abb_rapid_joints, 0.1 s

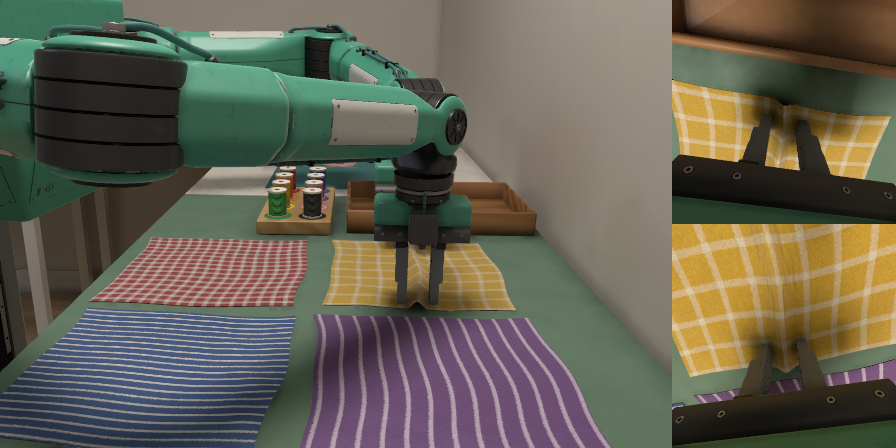R joints 90 29 -97 86 -90 83 -38, 649 -129 14, 0 0 -100, 100 10 0, 27. L joints 91 24 -99 88 91 -82 -20, 629 74 14, 0 0 -100, 99 11 0, 27. Torso joints 489. Base. Camera 664 -848 321, -15 94 -29, 99 16 1
T_ROB_R: MoveAbsJ [90.2,29.0,-96.8,86.2,-89.5,83.1,-38.4], vmax, fine, tool0;
T_ROB_R: g_MoveTo 27.3;
T_ROB_L: MoveAbsJ [91.3,23.8,-98.5,87.6,91.3,-81.8,-20.2], vmax, fine, tool0;
T_ROB_L: g_MoveTo 27.3;
Set_torso [488.7];
Set_base [0.0,0.0,0.0];

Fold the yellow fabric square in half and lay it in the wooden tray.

T_ROB_R: MoveAbsJ [90.0,29.0,-96.9,86.1,-89.6,82.9,-38.4], vmax, fine, tool0;
T_ROB_R: g_MoveTo 26.5;
T_ROB_L: MoveAbsJ [91.1,23.9,-98.6,87.5,91.2,-81.7,-20.3], vmax, fine, tool0;
T_ROB_L: g_MoveTo 26.5;
